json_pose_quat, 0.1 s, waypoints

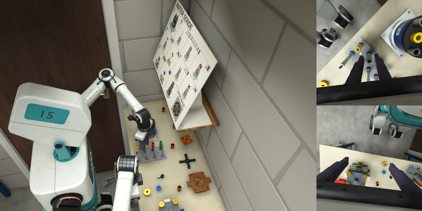R 295 -195 262, 0 0 -100, 0 100 0, 128. L 422 176 66, 0 0 -100, 61 79 0, 34. Base. Camera 280 -642 1254, 18 67 -72, 97 -25 1
{"right": {"position": [0.295, -0.195, 0.262], "rotation": [0.000, 0.000, -1.000, -0.001], "gripper": 0.128}, "left": {"position": [0.422, 0.176, 0.066], "rotation": [0.000, -0.321, -0.947, 0.000], "gripper": 0.034}, "base": [0.000, 0.000, 0.000]}

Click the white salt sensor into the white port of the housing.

{"right": {"position": [0.295, -0.195, 0.263]}, "left": {"position": [0.422, 0.177, 0.066], "rotation": [0.001, -0.318, -0.948, -0.001], "gripper": 0.000}}
